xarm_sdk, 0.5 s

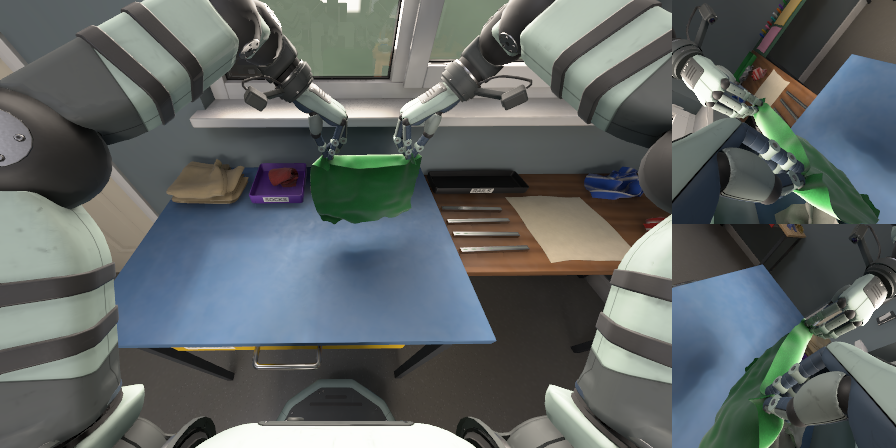R 528 -147 1089, -1 -1 -100, 0 100 -1, 0, tips 12 34 105, 17 44 106, 3 45 107, -10 38 102. L 525 13 1090, 0 0 -100, -1 100 0, 0, tips 12 -34 104, 19 -42 106, 4 -43 106, -11 -38 103. Base. Head 0 49. Camera 133 -1 1328, 66 0 -75, 0 -100 0
right.set_servo_cartesian([527.8, -146.8, 1089.0, -179.6, -0.3, 179.7])
right.set_gripper_position(0)
right.move_thumb(11.5, 33.5, 104.8)
right.move_index(17.4, 44.1, 106.0)
right.move_middle(2.7, 45.3, 106.6)
right.move_ring(-10.4, 38.0, 102.3)
left.set_servo_cartesian([525.3, 13.3, 1090.0, 179.8, 0.3, -179.7])
left.set_gripper_position(0)
left.move_thumb(12.1, -33.8, 104.5)
left.move_index(18.6, -42.3, 105.6)
left.move_middle(3.6, -42.9, 106.4)
left.move_ring(-10.5, -38.2, 102.6)
base.move(0.0, 0.0, 0.0)
head.move(0.0, 48.7)

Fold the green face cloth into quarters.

right.set_servo_cartesian([525.6, -147.2, 1089.2, -179.6, -0.3, 179.7])
right.move_thumb(13.9, 50.1, 98.2)
right.move_index(17.2, 33.8, 102.3)
right.move_middle(3.9, 38.3, 103.0)
right.move_ring(-10.4, 38.6, 102.2)
left.set_servo_cartesian([523.0, 13.2, 1089.8, 179.8, 0.3, -179.7])
left.move_thumb(14.2, -48.5, 98.9)
left.move_index(16.8, -33.7, 102.6)
left.move_middle(4.0, -36.7, 103.4)
left.move_ring(-10.5, -38.8, 102.5)
